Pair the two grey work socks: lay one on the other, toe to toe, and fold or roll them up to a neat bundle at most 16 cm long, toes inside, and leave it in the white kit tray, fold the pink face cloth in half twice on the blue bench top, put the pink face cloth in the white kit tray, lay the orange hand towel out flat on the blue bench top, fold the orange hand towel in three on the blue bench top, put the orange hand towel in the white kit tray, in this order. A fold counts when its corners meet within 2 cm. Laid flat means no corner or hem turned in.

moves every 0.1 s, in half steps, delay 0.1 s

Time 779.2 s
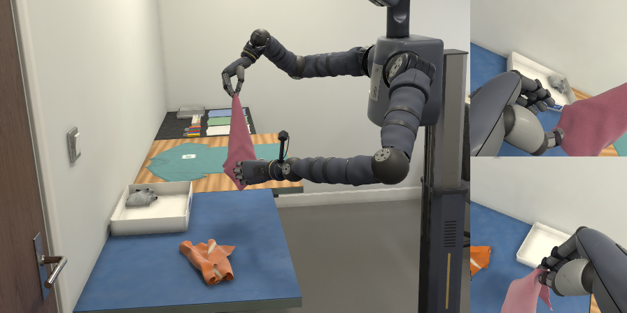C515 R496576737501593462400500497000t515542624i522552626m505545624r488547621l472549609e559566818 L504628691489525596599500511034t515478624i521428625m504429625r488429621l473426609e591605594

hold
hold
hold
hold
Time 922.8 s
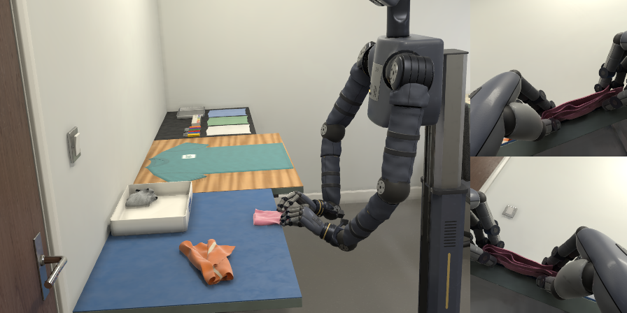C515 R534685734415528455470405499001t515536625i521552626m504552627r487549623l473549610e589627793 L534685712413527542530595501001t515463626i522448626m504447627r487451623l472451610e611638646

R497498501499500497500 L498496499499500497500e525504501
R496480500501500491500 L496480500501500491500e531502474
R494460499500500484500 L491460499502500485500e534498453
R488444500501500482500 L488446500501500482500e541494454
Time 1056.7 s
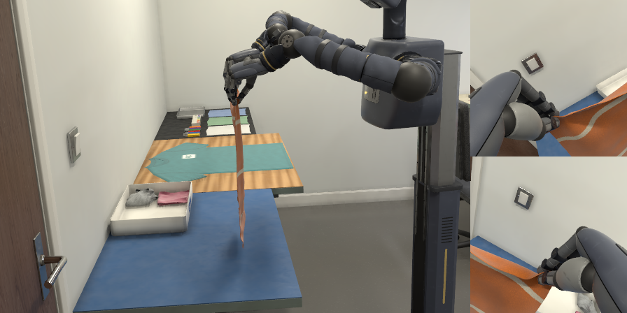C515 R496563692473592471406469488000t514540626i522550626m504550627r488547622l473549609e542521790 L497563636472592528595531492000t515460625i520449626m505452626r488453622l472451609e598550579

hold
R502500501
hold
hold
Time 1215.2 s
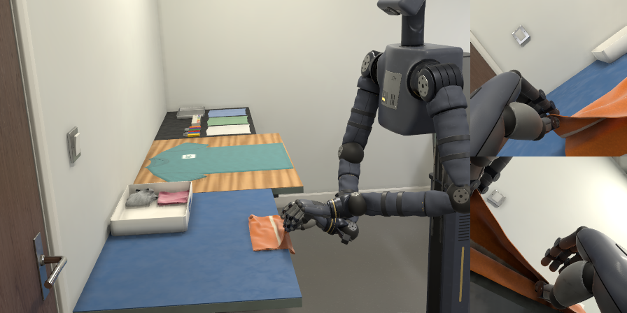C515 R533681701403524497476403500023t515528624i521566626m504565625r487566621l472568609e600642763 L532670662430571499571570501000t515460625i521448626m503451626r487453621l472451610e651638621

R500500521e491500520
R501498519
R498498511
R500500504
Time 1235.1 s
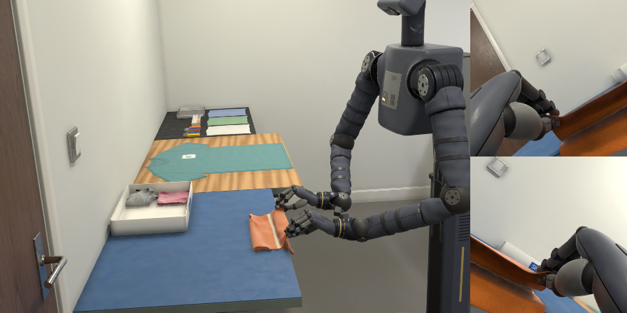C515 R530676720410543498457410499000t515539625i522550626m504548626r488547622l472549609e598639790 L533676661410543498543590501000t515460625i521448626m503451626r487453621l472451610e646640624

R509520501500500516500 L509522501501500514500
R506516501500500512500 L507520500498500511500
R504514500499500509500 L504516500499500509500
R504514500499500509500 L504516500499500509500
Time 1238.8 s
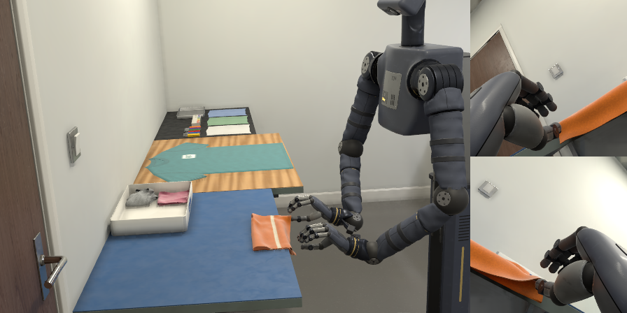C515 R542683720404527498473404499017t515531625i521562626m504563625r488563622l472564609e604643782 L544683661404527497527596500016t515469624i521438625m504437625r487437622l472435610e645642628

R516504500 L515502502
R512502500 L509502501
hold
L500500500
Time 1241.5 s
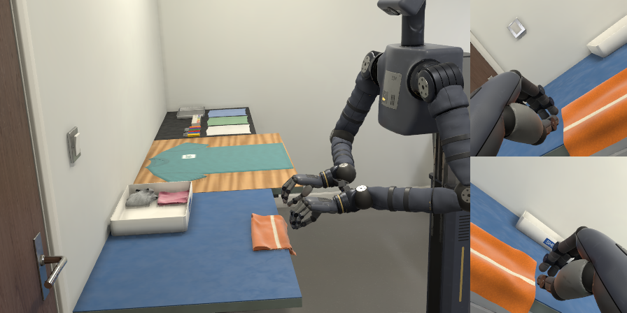C515 R535670719442581499419442499003t515538625i521556625m504556625r488556622l472559609e597635799 L536669663441581499581559502000t516458623i521445625m504445624r487443621l472442610e649637618

R460498497500500465500 L460502502501500463500t500496499i500502499m500502500
R457504498501500463500e457484491 L457506503502500462500t501489496i499506497m500503498
R454510499502500464500e454480487 L454510503501502463500t500502501i500499500m500499500
R453518498501500466500e459482483 L452518502501502463500i500498501m500498501
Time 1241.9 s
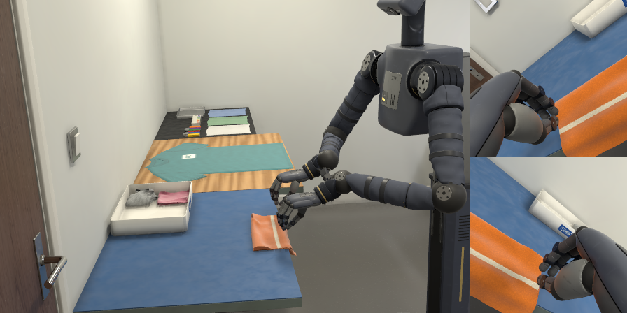C515 R527670718466594500406466499003t515538625i521556625m504556625r488556622l472559609e588631797 L528670664466594499594534502000t515456622i521446624m504447624r487443621l472442610e630634615

R454522496500500465500e461484479 L451522501502500464500
R460520497499500469500 L459518504501500470500
R470514499500500477500 L467514501501500478500
R484508500499500486500 L481508501501500487500
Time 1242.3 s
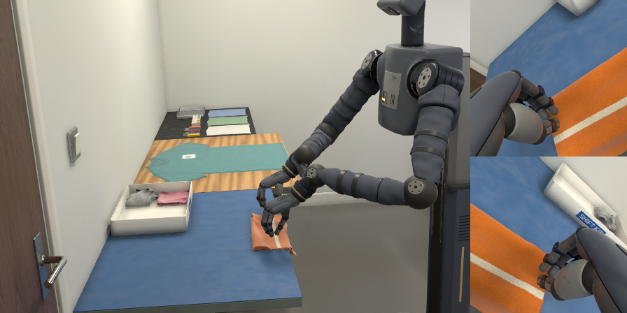C515 R518675718489599500401489498003t515538625i521556625m504556625r488556622l472559609e581628792 L519675664489599500599511502003t515462624i521444625m504444625r487443621l472442610e614631618

R494502499
hold
hold
R502508501 L500510500
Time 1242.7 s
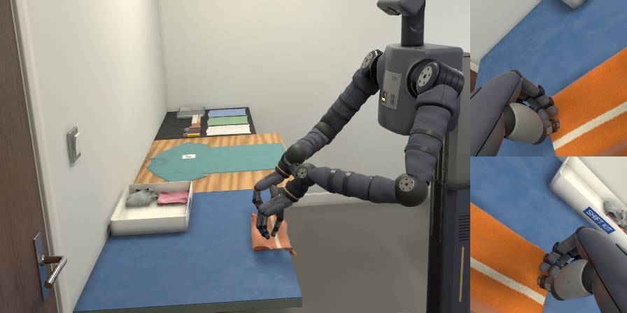C515 R517676717494600500400494498003t515538625i521556625m504556625r488556622l472559609e580628792 L518676664493600500600507502003t515462624i521444625m504444625r487443621l472442610e613630619

R499518502502498501500 L497518501
R499522502 L497520501
R500518500 L500520500
R500510500499500502500
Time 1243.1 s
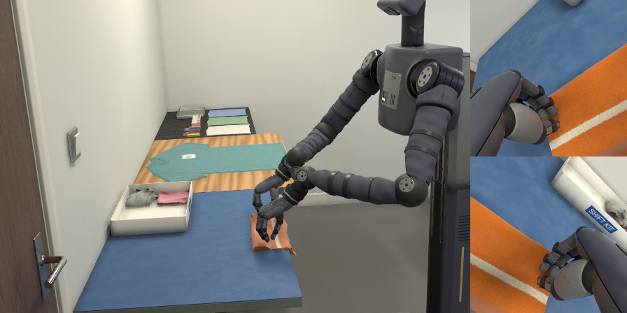C515 R517679718493600500400493497003t515538625i521556625m504556625r488556622l472559609e581629791 L517679664493600500600507502003t515462624i521444625m504444625r487443621l472442610e613631620

hold
L500500500
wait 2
R500502500 L500502500
R500504500 L500504500
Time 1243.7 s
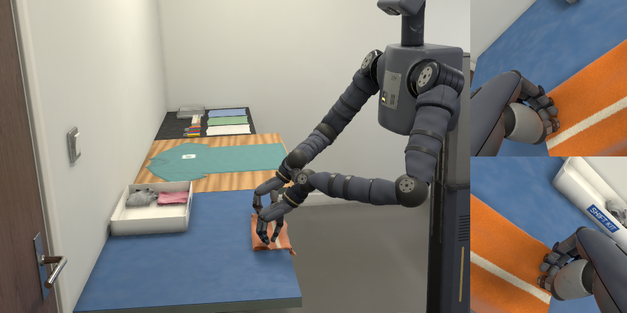C515 R517680718492600500400492497003t515538625i521556625m504556625r488556622l472559609e581629791 L517680664493600500600507502003t515462624i521444625m504444625r487443621l472442610e613631620

R500506500
L500502500
R501504498 L500502500
R501506498 L500504500
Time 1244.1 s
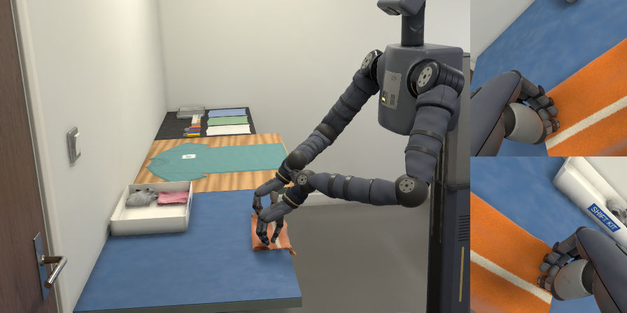C515 R517681718493600500400493497003t515538625i521556625m504556625r488556622l472559609e582629791 L517681664493600500600507502003t515462624i521444625m504444625r487443621l472442610e613631620

R500506500 L500504500
R500504500 L500504500
hold
hold
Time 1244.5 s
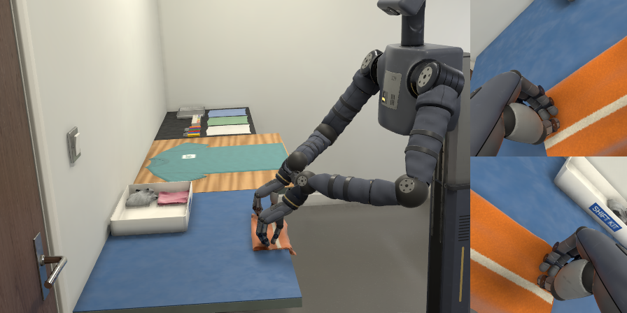C515 R517682718493600500400493497003t515538625i521556625m504556625r488556622l472559609e582630791 L517682664493600500600507502003t515462624i521444625m504444625r487443621l472442610e613632621

hold
R497502501 L497502501
R490504501 L493504500
R486504501 L488504500
R484506500 L485506498
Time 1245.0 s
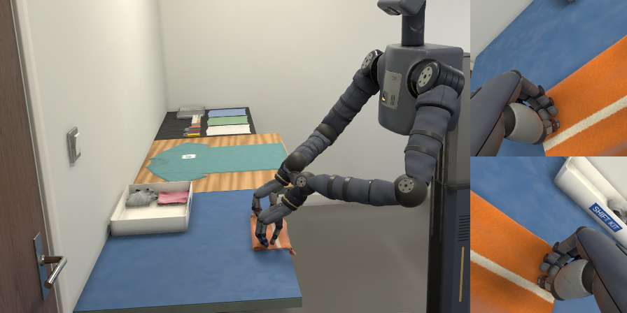C515 R515683718492600500400492497003t515538625i521556625m504556625r488556622l472559609e581629790 L516683664493600500600507502003t515462624i521444625m504444625r487443621l472442610e612632621

R484506500t499500500 L485506498
R486506501 L487506499
R488506500 L488506500
hold
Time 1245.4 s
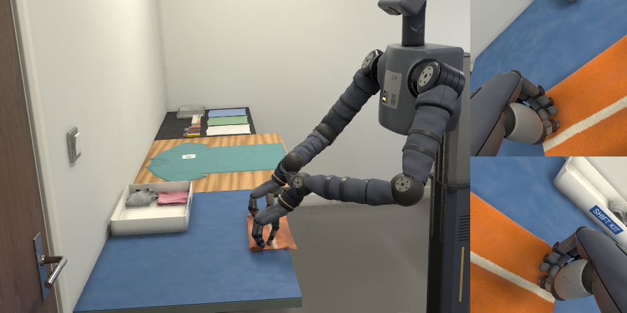C515 R513683717492600500400492497003t514538624i521556625m504556625r488556622l472559609e580629789 L513683664493600500600507502003t515462624i521444625m504445625r487443621l472442610e610631623

R496506502
Rt501500500
hold
R495506501 L496506500
R488506500t501499500 L489506498m499499500
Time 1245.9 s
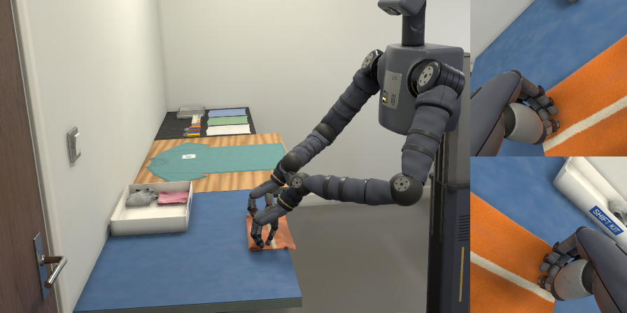C515 R512683717492600500400492497003t515538624i521556625m504556625r488556622l472559609e580629789 L513683664493600500600507502003t515462624i521444625m504445625r487443621l472442610e610631623

R484506500 L482506499
R481508501 L480506498
R481508501 L482506499
R483506502 L482506499
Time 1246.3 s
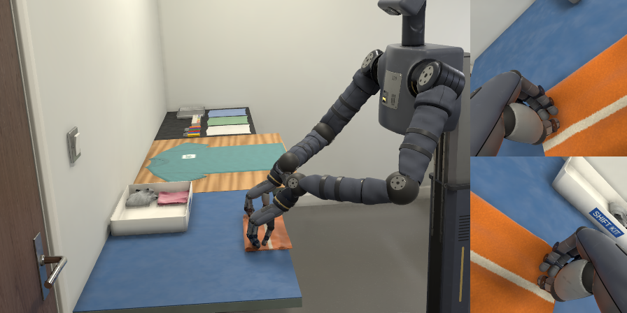C515 R508683717492600500400492497003t515537624i521556625m504556625r488556622l472559609e578628787 L509683664493600500600507502003t515462624i521444625m503444625r487443621l472442610e607630624

R483508502 L482506499
R481508501 L480506498m501499500
R486508501 L485506498
Lm501499501
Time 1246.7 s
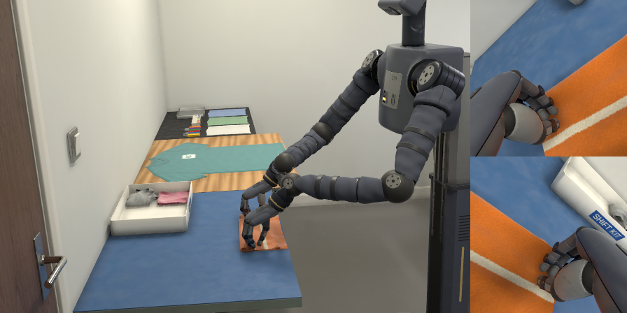C515 R505683717492600500400492497004t515537624i521556625m504556625r488556622l472559609e577627786 L506683664493600500600507502003t515462624i521444625m504444625r487443621l472442610e604630626

Lm500500501
Rt500501500
hold
R497500501 L500500500
R497488501 L500486500
R503478502 L505476499500498500500t500501501
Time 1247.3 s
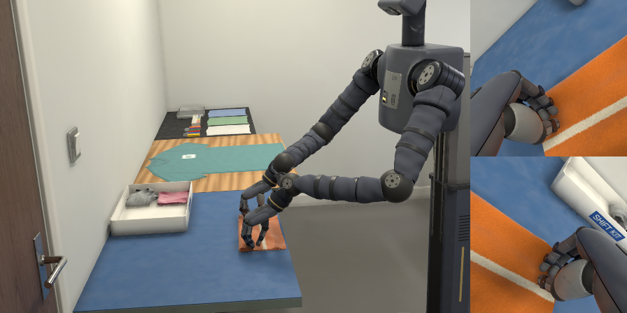C515 R505682717493600500400493497003t515538624i521556625m504556625r488556622l472559609e577627786 L506682664493600500600507502003t515462624i521444625m504444626r487443621l472442610e604629625

R515472502 L517472498
R531474502 L533474499t500499500
R543478502 L546478501t500499499
R546482504t500499500 L547482500
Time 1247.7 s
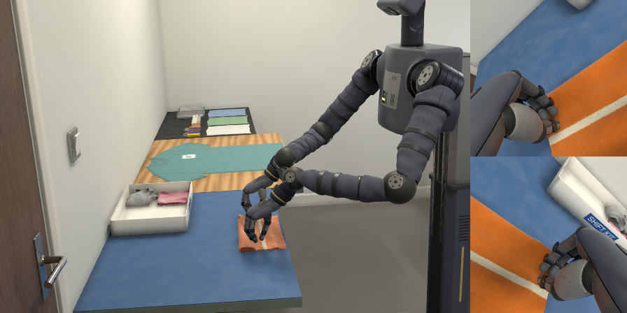C515 R509677718492600500400492497003t515538624i521556625m504556625r488556622l472559609e579628790 L511677664493600500600507503003t515462625i521444625m504444626r487443621l472442610e609630622

R542486504501500498500 L542486499
R530492501e504500509 L531490499
R512496500
hold
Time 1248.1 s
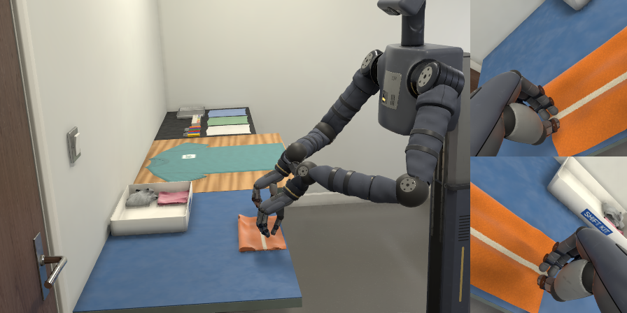C515 R517674718493600500400493498003t515537624i521556625m504556625r488556622l472559609e580628792 L519674664493600500600507503003t515462624i521444625m504444626r487443621l472442610e614631619

hold
L500500500
R503504499 L502504501
R503510499 L502510501
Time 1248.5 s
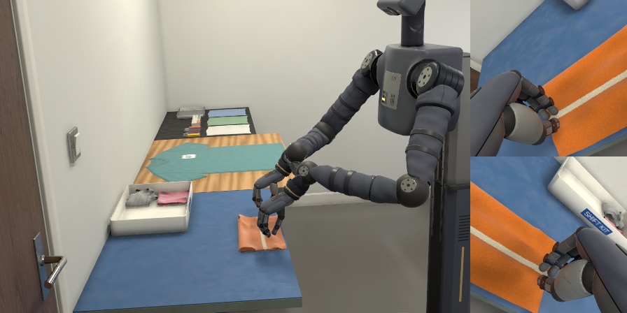C515 R517674718493600500400493498003t515537624i521556625m504556625r488556622l472559609e580628792 L518674664493600500600507503003t515462624i521444625m504444626r487443621l472442610e614631619

R503516499 L503516502
R503516499 L502516501
R504516498 L502516501498502499500
R504516498 L502516501
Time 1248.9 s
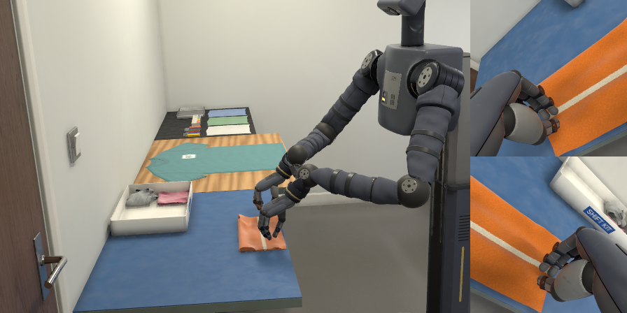C515 R518677718493600500400493497003t515537624i521556625m504556625r488556622l472559609e582629792 L519677664493600500600507503003t515462624i521444625m504444626r487443621l472442610e614632620

R503518499500502500500 L503516502
R503518499 L503516502
R502512497 L502514501
R501504498
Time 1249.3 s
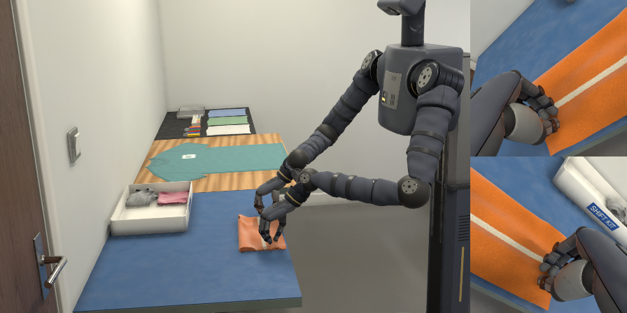C515 R518681718493600500400493498003t515537624i521556625m504556625r488556622l472559609e583630791 L519681664493600499600507502003t515462624i521444625m504444626r487443621l472442610e615632620

hold
hold
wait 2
R500502500 L500502500
R500506500
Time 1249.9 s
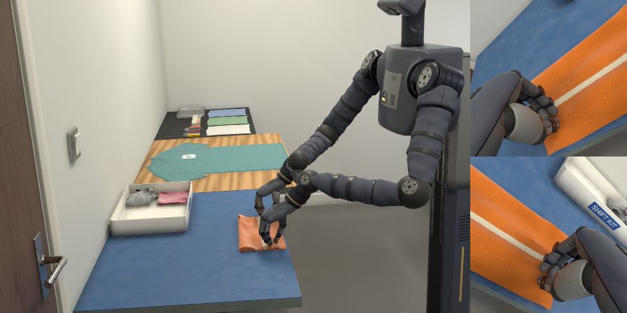C515 R518681718493600500400493498003t515537624i521556625m504556625r488556622l472559609e583630791 L519681664493600499600507502003t515462624i521444625m504444626r487443621l472442610e615632620

R500506500 L500504500
R500506500
R500506500
R500506500 L500502500
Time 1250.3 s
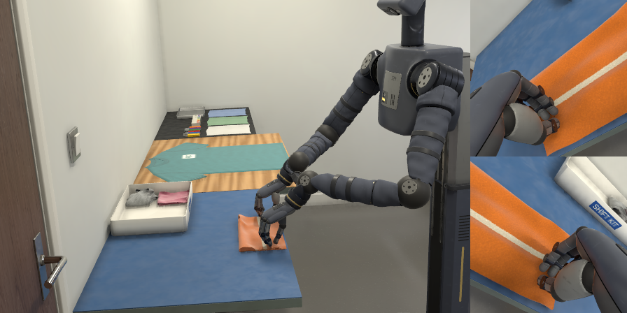C515 R518683717493600500400493498003t515537624i521556625m504556625r488556622l472559609e583631790 L519682664493600499600507502003t515462624i521444625m504444626r487443621l472442610e615633621

R500506500 L500504500
L500504500
L500504500
L500504500
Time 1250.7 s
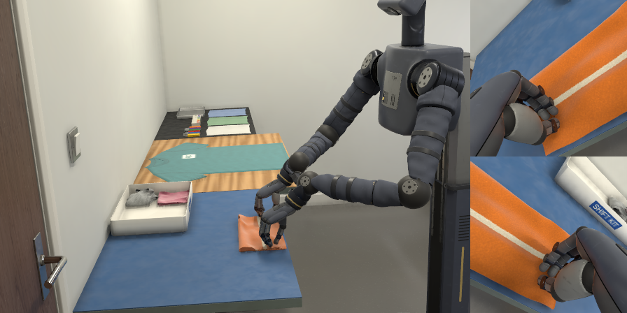C515 R518683717493600500400493498003t515538624i521556625m504556625r488556622l472559609e583631790 L520683664493600499600507502003t515462624i521444625m504444626r487443621l472442610e615633621

hold
Lm500500499
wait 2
R502506501t500500501 L503504499t500501501
R509506501 L507506500
R515508502t501500501 L512506500
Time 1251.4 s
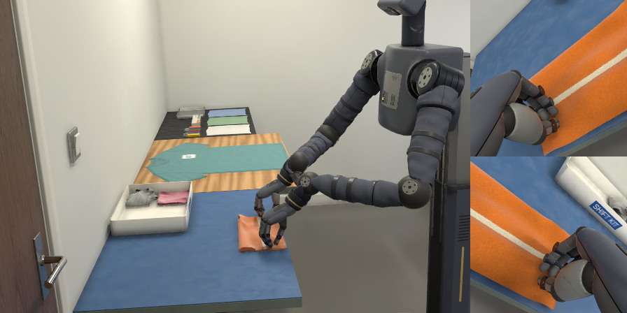C515 R519683717493600500400493498002t515538624i521556625m504556625r488556622l472559609e583631790 L520683664493600499600507502002t515461624i521444625m504444625r487443621l472442610e616633621

R518508501m500500501 L516506500m500501501
R518508501 L517508498t500504501
R518508501t500495501 L517508498t500505501
R518508501t500494501 L517508498
